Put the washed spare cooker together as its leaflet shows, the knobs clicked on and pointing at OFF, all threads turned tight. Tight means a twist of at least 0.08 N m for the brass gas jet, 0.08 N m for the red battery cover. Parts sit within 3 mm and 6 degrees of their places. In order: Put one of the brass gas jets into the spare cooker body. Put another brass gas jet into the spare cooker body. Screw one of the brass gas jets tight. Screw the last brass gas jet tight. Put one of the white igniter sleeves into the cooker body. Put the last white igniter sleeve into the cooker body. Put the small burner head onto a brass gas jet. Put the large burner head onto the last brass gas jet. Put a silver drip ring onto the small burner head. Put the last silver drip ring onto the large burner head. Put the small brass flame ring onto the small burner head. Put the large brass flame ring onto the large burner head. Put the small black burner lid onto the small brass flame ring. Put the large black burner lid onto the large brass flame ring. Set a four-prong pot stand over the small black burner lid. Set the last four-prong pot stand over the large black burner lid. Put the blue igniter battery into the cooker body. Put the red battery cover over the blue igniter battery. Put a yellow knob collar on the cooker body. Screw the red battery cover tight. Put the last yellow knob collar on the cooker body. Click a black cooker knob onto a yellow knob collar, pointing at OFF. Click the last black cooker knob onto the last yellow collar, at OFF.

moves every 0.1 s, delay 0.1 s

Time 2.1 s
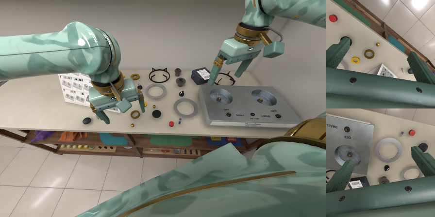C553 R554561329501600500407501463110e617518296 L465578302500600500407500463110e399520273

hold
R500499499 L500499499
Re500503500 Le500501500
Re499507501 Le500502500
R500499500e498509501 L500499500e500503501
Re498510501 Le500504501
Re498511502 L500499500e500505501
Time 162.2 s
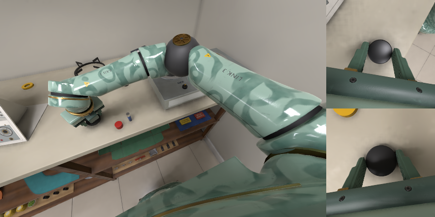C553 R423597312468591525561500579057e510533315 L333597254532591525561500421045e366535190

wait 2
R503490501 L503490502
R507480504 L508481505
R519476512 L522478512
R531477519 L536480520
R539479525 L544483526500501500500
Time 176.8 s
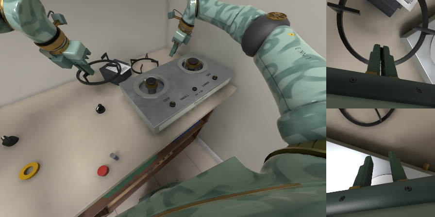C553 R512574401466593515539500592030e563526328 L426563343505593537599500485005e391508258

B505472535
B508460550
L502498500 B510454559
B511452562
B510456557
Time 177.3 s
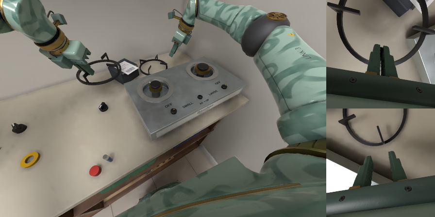C553 R512574401465593515539500592030e563526325 L426563343505593537599500486005e390508260

B507465545
B504478528
hold
hold
hold
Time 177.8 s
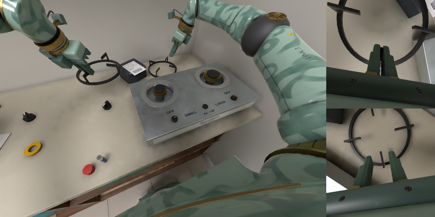C553 R512574401466593515539500592030e562526328 L426563343505593537599500486005e391508258

hold
hold
hold
hold
R498513499
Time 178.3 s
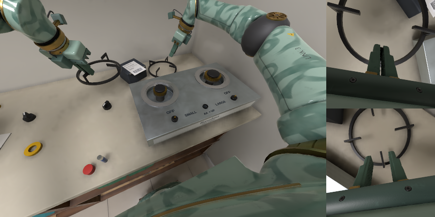C553 R512574401465593515539500592030e563526328 L426563343505593537599500486005e391508258

R497527499
R497537499500501500500
R498539499
R499531499
R500520499
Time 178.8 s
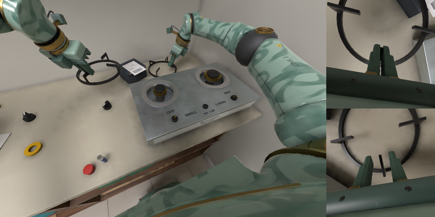C553 R510591401466593515540500592030e562534328 L426563343505593537599500486005e391508258

R500509499
hold
hold
R501499499500500500470
hold
hold
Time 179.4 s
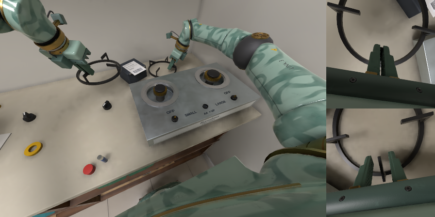C553 R510594401466593515540500592016e562537328 L426563343505593537599500486005e391508258

hold
hold
hold
R501488498500503500500 L513497504
R503475496500508500500 L527496510
R509464489500519500500 L541495515
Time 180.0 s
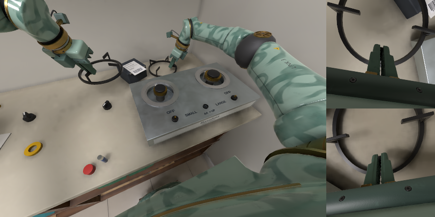C553 R511591400467593516543500590005e563536328 L430563344505593536599500486005e393508259

R517460480500530500500 L548494517
R523460474500538501500 L551493518
R525463474500542501500 L551493519
R525465482499541501500 L551494520
R524465493499539500500 L550494519502499500500
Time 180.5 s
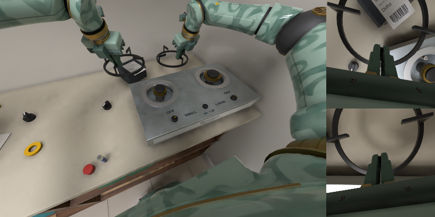C553 R520572390483593534588499547005e582523323 L455561355505593536599500486005e411507272

R517469512500536500500 L541494516
R508475527501533500500 L530495511
R500483531501525500500 L515497506
R497489525501517500500
R498494513501508500500
